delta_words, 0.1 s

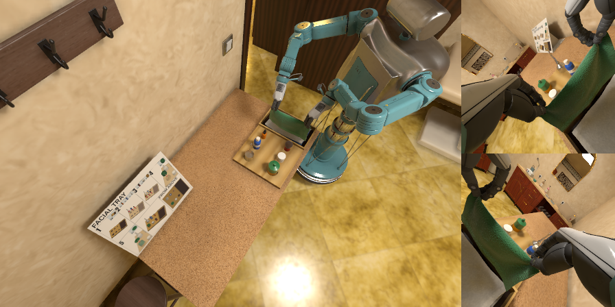R 257 1011 813, -8 99 -12, -36 -14 -92, 0, tips 17 46 122, 20 58 126, 4 53 123. L 420 1011 705, -7 99 -11, 71 13 69, 0, tips 15 -43 123, 22 -56 125, 3 -55 124. Base. Camera 1223, 1 89 46, 100 -1 0

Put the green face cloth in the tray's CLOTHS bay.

R left 2 down 4 near 1 tipright 1t503530482i499473487m501492495 L left 1 down 5 away 1 tipnear 1t506466481i497524488m501511494 B500500500
